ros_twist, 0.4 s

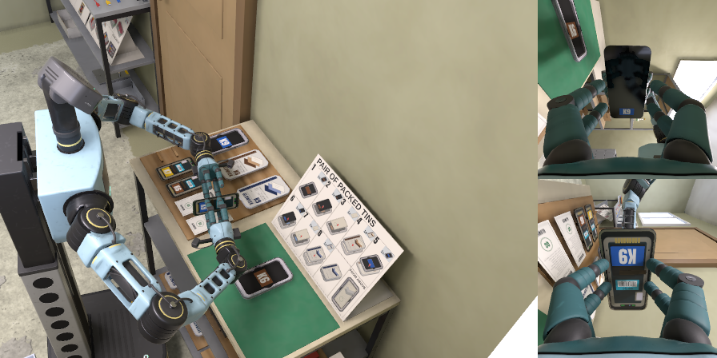R 415 -74 172, 0 100 0, 0 0 100, 47, tips 19 -31 131, 19 32 131, -19 32 131, -19 -31 131. L 434 -13 174, 0 -100 0, 0 0 100, 58, tips 19 37 131, 19 -37 131, -19 -37 131, -19 37 131. Base. Camera 170 -1133 1474, 25 64 -73, 95 -29 7

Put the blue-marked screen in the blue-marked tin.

right_twist: {linear: {x: 0.000, y: -0.002, z: 0.000}, angular: {x: 0.00, y: 0.00, z: 0.00}}
right_gripper: {position: 0.033}
right_thumb: {thumb_x: 0.000, thumb_y: 0.000, thumb_z: 0.000}
right_index: {index_x: 0.000, index_y: 0.000, index_z: 0.000}
right_middle: {middle_x: 0.000, middle_y: 0.000, middle_z: 0.000}
right_ring: {ring_x: 0.000, ring_y: 0.000, ring_z: 0.000}
left_twist: {linear: {x: 0.000, y: -0.002, z: 0.000}, angular: {x: 0.00, y: 0.00, z: 0.00}}
left_gripper: {position: 0.058}
left_thumb: {thumb_x: 0.000, thumb_y: 0.000, thumb_z: 0.000}
left_index: {index_x: 0.000, index_y: 0.000, index_z: 0.000}
left_middle: {middle_x: 0.000, middle_y: 0.000, middle_z: 0.000}
left_ring: {ring_x: 0.000, ring_y: 0.000, ring_z: 0.000}
cmd_vel: {linear: {x: 0.068, y: -0.212}, angular: {z: -0.210}}
